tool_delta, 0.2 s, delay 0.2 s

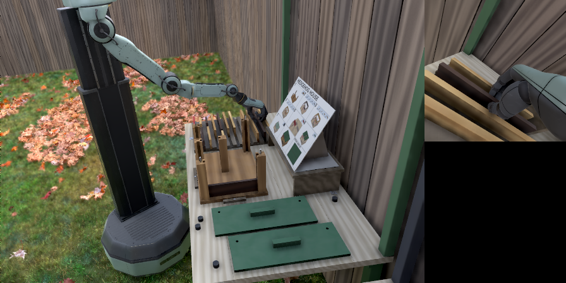R 196 847 1727, 15 99 2, 98 -15 10, 15, tips 19 39 148, 31 73 150, 8 73 150, -13 49 80. Base. Camera 897, -5 49 87, 100 9 0

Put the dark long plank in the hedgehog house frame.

R500500501500500500485t500504500i500495500m500495500r499500499 B500500500
